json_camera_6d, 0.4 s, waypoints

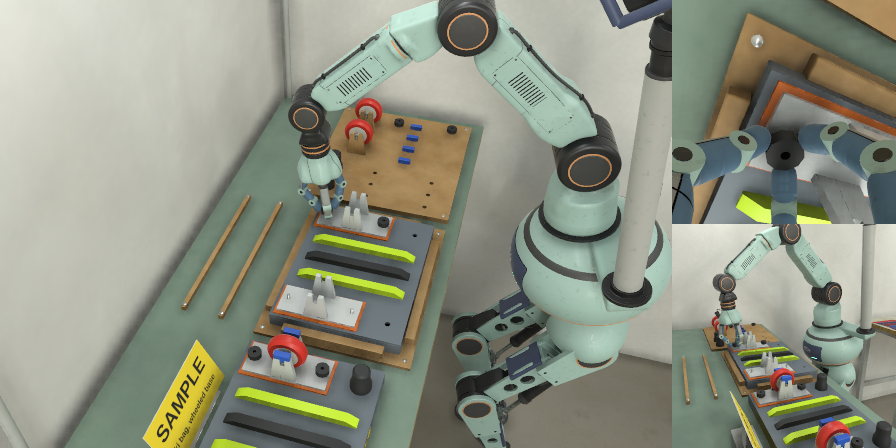R -21 -37 1540, 13 76 64, 92 15 -36, 22, tips 0 -18 147, 17 10 147, -17 10 148. Base. Camera 1074, 1 -73 -68
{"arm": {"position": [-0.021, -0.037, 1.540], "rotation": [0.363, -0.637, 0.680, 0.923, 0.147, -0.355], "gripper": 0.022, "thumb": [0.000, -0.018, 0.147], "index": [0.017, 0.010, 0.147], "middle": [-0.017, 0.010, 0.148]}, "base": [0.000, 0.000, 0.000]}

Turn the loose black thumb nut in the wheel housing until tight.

{"arm": {"position": [-0.021, -0.037, 1.540], "rotation": [0.497, -0.611, 0.616, 0.859, 0.243, -0.451], "gripper": 0.005, "thumb": [0.000, -0.004, 0.140], "index": [-0.002, -0.001, 0.136], "middle": [0.003, -0.002, 0.136]}, "base": [0.000, 0.000, 0.000]}
